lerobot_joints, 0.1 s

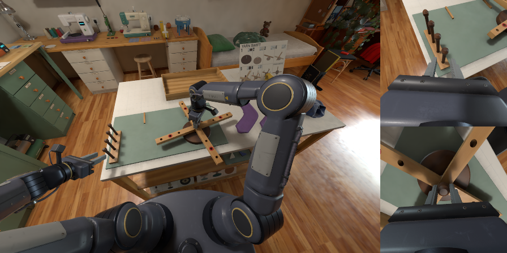R joints -15 38 8 88 154 -64 158, 493 -81 86, 0 0 -100, -84 54 0, 29. L joints 10 -11 -45 132 50 39 61, 325 375 112, 71 -25 -66, -33 -94 0, 34. Torso joints 426. Base. Camera 47 -6 633, 62 -5 -78, -8 -100 0
{"right_j1.pos": -14.9, "right_j2.pos": 37.8, "right_j3.pos": 7.7, "right_j4.pos": 88.3, "right_j5.pos": 154.0, "right_j6.pos": -63.9, "right_j7.pos": 157.7, "right_grip.pos": 26, "left_j1.pos": 10.2, "left_j2.pos": -10.6, "left_j3.pos": -45.0, "left_j4.pos": 132.0, "left_j5.pos": 49.7, "left_j6.pos": 39.4, "left_j7.pos": 60.8, "left_grip.pos": 31, "t1.pos": 425.7, "forward.pos": 0.0, "left.pos": 0.0, "turn_left.pos": 0.0}

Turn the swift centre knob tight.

{"right_j1.pos": -15.0, "right_j2.pos": 38.0, "right_j3.pos": 7.6, "right_j4.pos": 88.3, "right_j5.pos": 153.9, "right_j6.pos": -64.0, "right_j7.pos": 157.9, "right_grip.pos": 36, "left_j1.pos": 10.2, "left_j2.pos": -10.6, "left_j3.pos": -45.1, "left_j4.pos": 132.0, "left_j5.pos": 49.7, "left_j6.pos": 39.4, "left_j7.pos": 60.8, "left_grip.pos": 31, "t1.pos": 425.6, "forward.pos": 0.0, "left.pos": 0.0, "turn_left.pos": 0.0}
